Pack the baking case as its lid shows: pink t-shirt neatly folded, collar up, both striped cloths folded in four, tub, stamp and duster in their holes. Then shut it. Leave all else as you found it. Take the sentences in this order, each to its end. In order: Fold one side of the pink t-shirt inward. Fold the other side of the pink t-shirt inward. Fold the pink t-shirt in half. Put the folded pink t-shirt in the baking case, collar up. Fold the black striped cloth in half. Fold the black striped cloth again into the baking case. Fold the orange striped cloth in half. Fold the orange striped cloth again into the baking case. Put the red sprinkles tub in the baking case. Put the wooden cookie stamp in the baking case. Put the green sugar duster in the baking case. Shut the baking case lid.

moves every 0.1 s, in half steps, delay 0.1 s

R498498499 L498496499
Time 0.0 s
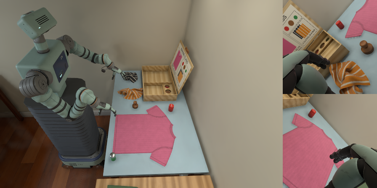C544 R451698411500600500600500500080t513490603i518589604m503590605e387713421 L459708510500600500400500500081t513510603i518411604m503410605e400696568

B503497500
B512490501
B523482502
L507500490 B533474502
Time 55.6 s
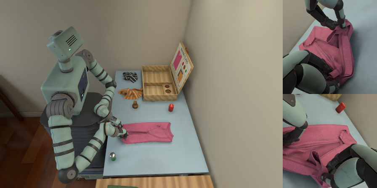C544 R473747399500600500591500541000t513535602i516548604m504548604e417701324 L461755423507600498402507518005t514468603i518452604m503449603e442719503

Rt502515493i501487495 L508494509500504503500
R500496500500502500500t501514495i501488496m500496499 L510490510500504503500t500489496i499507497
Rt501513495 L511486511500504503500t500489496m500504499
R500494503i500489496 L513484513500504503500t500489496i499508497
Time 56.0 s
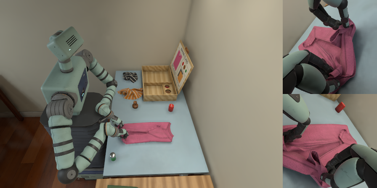C544 R473747399500600500592500540000t514535603i517548605m504548604e417701324 L463754425505600499402505521003t514467603i517452604m504450604e444718505

R502494501500502500500 L516482512500504503500
R503494500t500513495 L519480512500506503500
R503494500498502499500t500512495 L519480512502506504500t500489496
R504492501498502499500i500490496 L521478511502504504500
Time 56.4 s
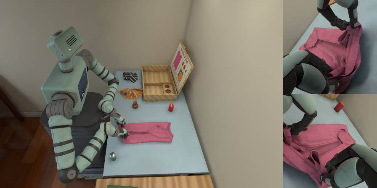C544 R474746399500600500592500539000t514535603i517548605m504548605e417701324 L467750427502600499403502524002t514466603i517451604m504452603e447715508

R506490502500502500500 L523478510500504503500e524480511
R509488502 L526476509500504503500i500509497
R512488501 L528474509t500488495
R517482501 L530472508500502500500
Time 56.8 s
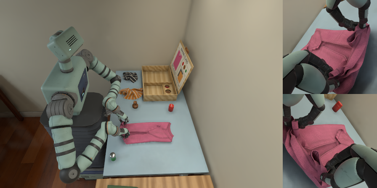C544 R476745399500600500592500538001t514535603i517548605m504548605e419701324 L473746429499600500404499527002t514466603i517451604m504452603e452711510

R524474501 L532470507m500502500
R532470502 L535468507
R538466504 L537468508
R542464502 L538468506m500502499e523474503
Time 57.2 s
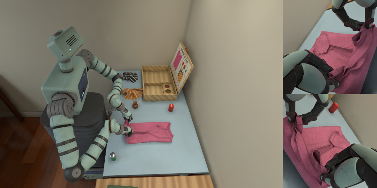C544 R482739399500600500592500538001t514535603i517548605m504548605e424700325 L481740431499600500404499528001t514466603i517452604m504453604e456708511

R543462500 L539466505e524472501
R542462502 L539464505e522474501
R539462502 L541464506e522476501
R539460502 L541462506e521474499
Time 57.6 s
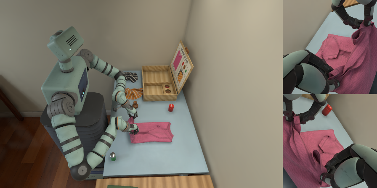C544 R492732399500600500592500538001t514535603i517548605m504548605e433696326 L490732431500600500404500528001t514466603i517452604m504453604e461702512

R539460502 L542458504
R540458503 L543456503
R540458503 L543458503
R540464503 L542462504
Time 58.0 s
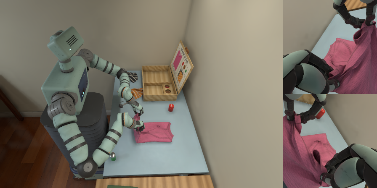C544 R502723399500600500593500538001t514535603i517548605m504548605e441691327 L500724432499600500404499528001t514466603i517452604m504453604e465696511

R539470502 L540470503
R536480502 L539482502
R536490502 L538490504
R535496504 L535494504
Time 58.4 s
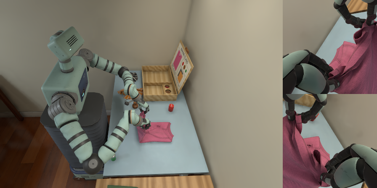C544 R511718399500600500592501538001t514535603i517548605m504548605e447688330 L510719432499600500404499528001t514466603i517452604m504453604e469691510

R532496504 L533496503
R529498502 L533498503
R529500502 L530500503
R526500502 L526502502
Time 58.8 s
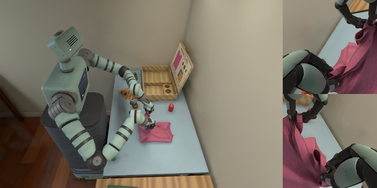C544 R518719400500600500592501538001t514535603i517548605m504548605e451688333 L518719433499600500404499528001t514466603i517452604m504453604e470689509

R523500503 L523502503
R523502503 L523502503
R519502502 L519502502
R509500502 L510500503
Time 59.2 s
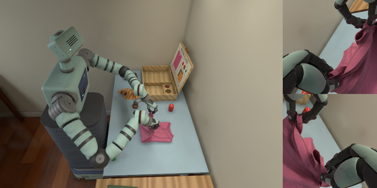C544 R524720400500600500593500538001t514535603i517548605m504548605e454688336 L524720433499600500404499528001t514466603i517452604m504453604e471687508

hold
hold
hold
hold
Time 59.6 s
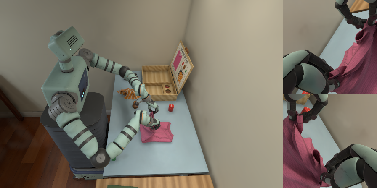C544 R525720400500600500593500538001t514535603i517548605m504548605e455688337 L525720433500600500404500528001t514466603i517452604m504453604e471687507

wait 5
L497494500
R499494502e506508499 Le507502500
Re510514497 Le512510501
Re514516495 Le514518501
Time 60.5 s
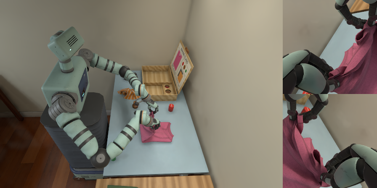C544 R525720400500600500593500538001t514535603i517548605m504548605e455689336 L524720433500600500404500528001t514466603i517452604m504453604e472687507

Re515516494 Le517520501
Re518518493 L498494503e518524499
Re519520492 Le521526499
Re520520493 Le521526499
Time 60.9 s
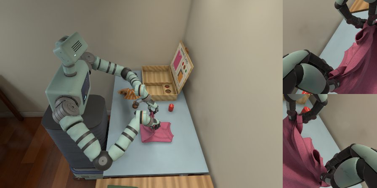C544 R525720400500600500593500538001t514535603i517548605m504548605e458693335 L525720433500600500404500528001t514466603i517452604m504453604e475692508

Re520520493 Le522526497
Re520518493 Le522524497
Re519516495 Le521522496
Re518514496 L497496500e518520496
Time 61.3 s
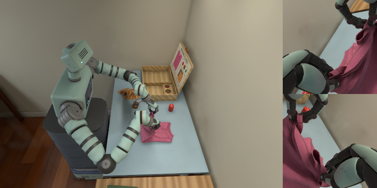C544 R525720400500600500593500538001t514535603i517548605m504548605e462697333 L525720433500600500404500528001t514466603i517452604m504453604e480698508

R496496502e515514497 Le515516497
R496498502e511512499 L496498502e512512497
R499498502e507508500 Le507508498
hold
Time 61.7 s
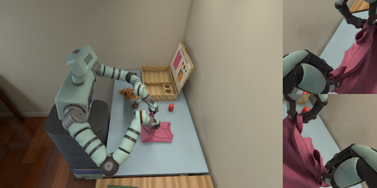C544 R525720400500600500593500538001t514535603i517548605m504548605e465700332 L524720433500600500404500528001t514466603i517452604m504453604e483702508

hold
hold
hold
L499500502
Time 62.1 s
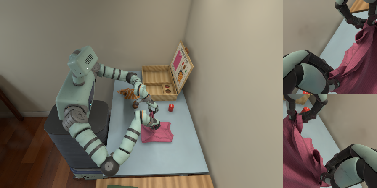C544 R525720400500600500593500538001t514535603i517548605m504548605e465700332 L524720433500600500404500528001t514466603i517452604m504453604e483702508

R500498503 L502500501
R509502502 L510502503
R519506502499500502500 L519506505502500501500
R526510502499500504500 L528510503500500503500
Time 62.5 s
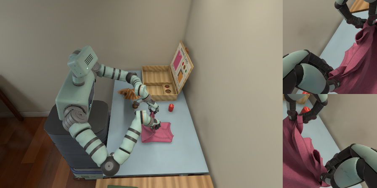C544 R526720400500600500593500538001t514535603i517548605m504548605e466700332 L526721433500600500404500528001t514466603i517452604m504453604e483702507

R532512502498500506500 L532512504500500503500
R534516501496500505500 L534514506500500503500
R534518501498500503500 L535516504500498503500
R534520501499500504500 L536520505500498503500
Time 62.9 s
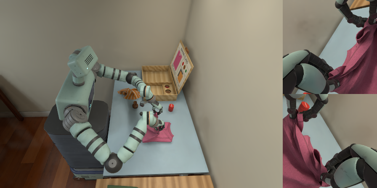C544 R533724400496600498592505538001t514535603i517548605m504548605e469701336 L533724434497600501404497528001t514466603i517452604m504453604e484702506

R537522501498500506500 L536522505500500503500
R539526502495500506500 L536524505500500503500
R536528502495500506500 L536528505500500503500
R534530501498500506500 L535532504502500504500
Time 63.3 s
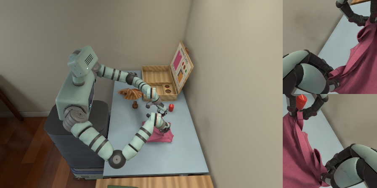C544 R542730400490599496592510538001t514535603i517548605m504548605e473702343 L542730434494600502404494527001t514466603i517452604m504453604e484702502

R534532501498500506500 L533534503502500504500
R529534502495502506500 L529534505500500503500
R526532502495502506500 L525532504500500503500
R522530501496500505500 L520530503500500503500
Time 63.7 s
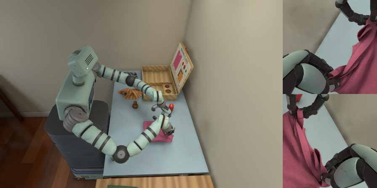C544 R549738400484599494591517537001t514535603i517548605m504548605e477704350 L550738435490599503404490527001t514466603i517452604m504453604e484702497

R519528502498500506500 L518528503502500501500
R516526502498500506500 L515526504502500501500
R513522503496500505500 L510524503
R509520502496500505500 L508520503499500502500
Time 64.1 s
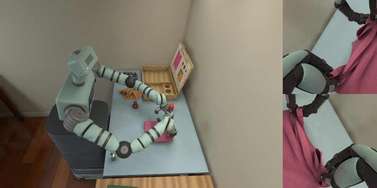C544 R554745400479597492590522537000t514535603i517548605m504548605e480704356 L554745435488599504405487527001t514466603i517452604m504453604e483701492

R505516504498500503500 L504514501
R500506503499500502500 L502506501500500500500
hold
hold
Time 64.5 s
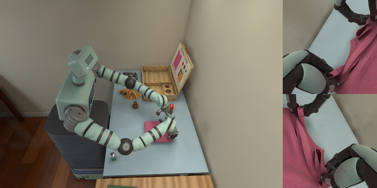C544 R556749400476597490590526536000t514535603i517548605m504548605e481705360 L556749435487599504405486527001t514466603i517452604m504453604e483701489

hold
hold
hold
hold
R497496500
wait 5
Rt500510496i500491497
Rt500509497
R499496502t500508497i500493497m499497499 Lt500489496i500508498
Rt499502499i499496499m499499500 Lt499496498i500504499m500499500
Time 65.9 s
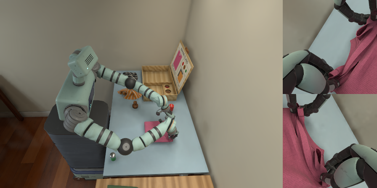C544 R556749400476597490590526536001t515534603i518548605m504548604e481705360 L556749435487599504405486527001t514466603i517452604m504453604e483701489

Rt498494501i500503500m499504501 Lt499505501i500497501m500495502
R497498500t498492501i500504500m500505500 Lt499507501i500496500m500495501
Rt498491501i500505500m500505500 Lt499508501i500495500m500495501
Rt499495501 Li500497500m500498500
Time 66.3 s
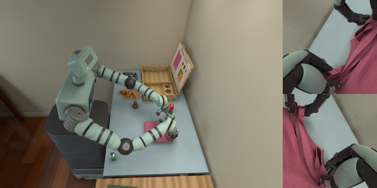C544 R556749400476597490590526536009t513529604i518551605m503551605e481705360 L556749435487599504405486527009t513471604i518449605m504449605e483701489

R499496502i500501500m500501500 Lt500502500i500499500
Ri500501500 Lt500501500i500499500m500499500
Rt500499500i500502500m500502500 Lt500501500i500498500m500498500
R499496502t500500499i500501500m500500501 Li500499500
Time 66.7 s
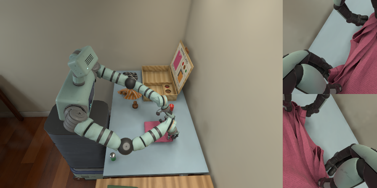C544 R557749400476597490590526536015t512525605i518553605m503553605e481704361 L556749435487599504405486527015t513474604i518447605m504447605e483701489

R504498501501500496500t500498499i500501500m500502500 L503496502500500497500i500499500
R513498503502500494500t500499500m500501500 L512496501498500493500t500501500i500499500m500499500
R522498504502500494500t500498500i500501500 L518498499497500490500t500501500
R528498503503500492500i500502500m500501500 L524498501497500490500t500502500m500499500
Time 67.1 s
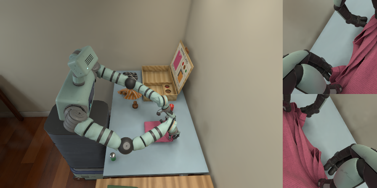C544 R559749400479597491590523537017t512524604i518554605m503555605e482704361 L559749435490599503404489527017t513475604i518445605m504445605e483701489

R523496503502498491500 L522498501497500490500
R515494504502498491500t500499500m500501500 L513496500497502490500i500499500m500499500
R508486503504498491500t500498500i500502500m500502500 L505486504497504490500t500502500i500498500m500498500
R500474503504498491500t500499500i500501500m500501500 L500472507497506490500t500501500i500499500m500499500
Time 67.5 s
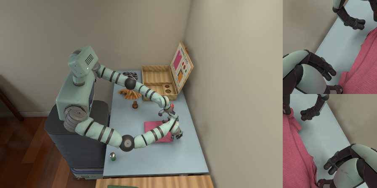C544 R565749401484599493591517538020t512523604i518556605m503556605e483703365 L564749435497600501404497528020t513477604i518444605m504444605e483699486

R496464502503496490500t500497500i500502500m500503500 L497464508497506490500t500503500i500497500m500497500
R496458502503496490500t500499500i500501500m500501500 L496460509497508490500t500501500i500499500m500499500
R493458502503492492500t501496500i500503500m500504500 L494460511499514492500t500503500i500497500m500496500
R487464500504486495500t501499500i500501500m500501500 L493466510500522493500t500501500i500499500m500499500
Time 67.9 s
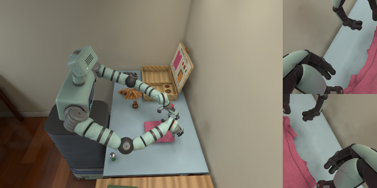C544 R565742401492600496591509541024t512521604i518558605m503558605e482703361 L564742436504600500406504534024t512479604i518442605m503442605e484700493

R478468499504482495500t500496500i500503500m500504500 L487470510502528494500t500504500i500496500m500496500
R467470497502480497500t500499500i500501500m500501500 L485472513504528495500t500501500i500499500m500499500
R457472497502478497500t500496500i500504500m500504500 L482474514506528495500t500504500i500496500m500497500
R450474497502480497500t500499500i500501500m500501500 L477476513506528495500t500501500i500499500m500499500
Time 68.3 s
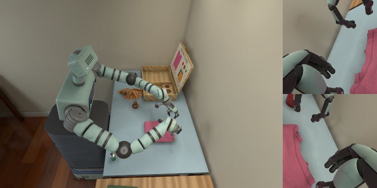C544 R560735401496600497584505554029t513518604i518560605m503561605e480703355 L562736438509600501415507553029t512482604i518439605m503439605e484700500

R442474496502482497500t500496500i500504500m500503500 L473476515505528496500t500504500i500496500m500497500
R438476495504482498500t500499500i500501500m501500500 L473478519504526495500t500501500i500499500m500499500e500496536
R435478496504482498500t500496500i500503500m500503500 L474480518504524495500t500504500i500497500m500497500
R434480495501482498500i500502500 L474482518505524496500
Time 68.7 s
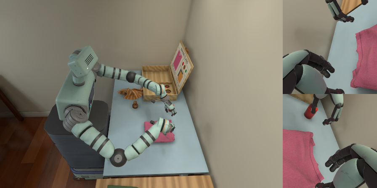C544 R547731399499600499576501565035t513516604i518563605m503563605e474704345 L557731442514599503428508569035t512484604i518437605m503437605e484700508

R449486494501486498500 L479488514504518498500
R477492497m500501500 L488494506500508500500m500499500
R494496501
hold
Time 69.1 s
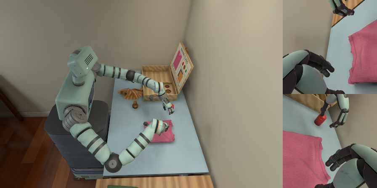C544 R539728398501600500570499571039t512513604i518565605m503565605e468705338 L554730444515599503436507577039t512487604i518435605m503435605e483700513

Ri500501500
R491496511499496502500 L497498500500504500500
R481496528499488502500m500501500 L497504498500510497500i500499500m500499500
R474498543498480503500t500499500 L498510496500514497500
